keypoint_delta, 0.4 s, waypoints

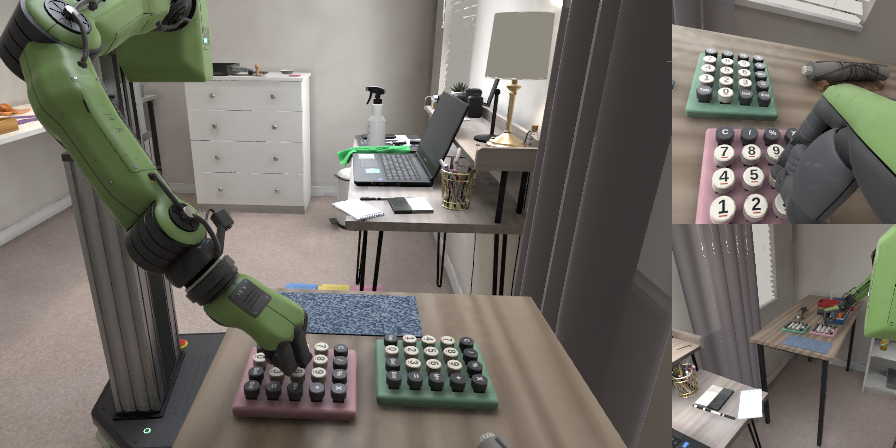R -54 384 496, 20 95 25, 87 -6 -49, 0, tips 21 44 80, 17 48 125, 6 43 75, -10 40 67. Base. Camera 434, 0 37 93, 100 -1 0

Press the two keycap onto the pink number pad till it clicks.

R491506521474503496476505501t500501501i500500500m500500500r500500500 B500500500
